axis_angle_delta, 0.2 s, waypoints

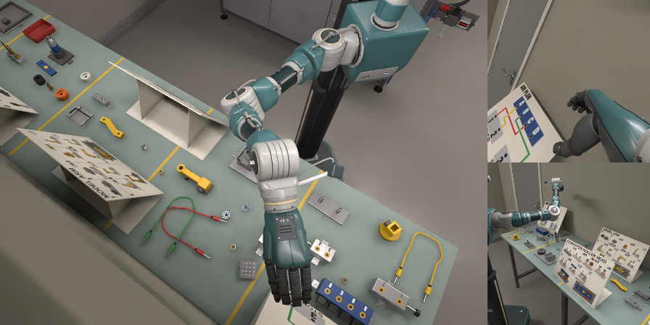R 677 -444 480, 45 8 -89, 89 -16 43, 76, tips 15 2 125, 21 92 126, 4 92 125, -12 93 122, -28 94 107. Base. Camera 722 -560 1076, -44 9 -89, 20 98 0

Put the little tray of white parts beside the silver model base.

position: -2.0 -1.8 -5.0; rotation: 0.57 0.82 -0.08 6.5; thumb: 0.0 0.0 0.0; ring: 0.0 0.1 0.0; little: 0.0 0.0 0.0
base: 0.0 0.0 0.0
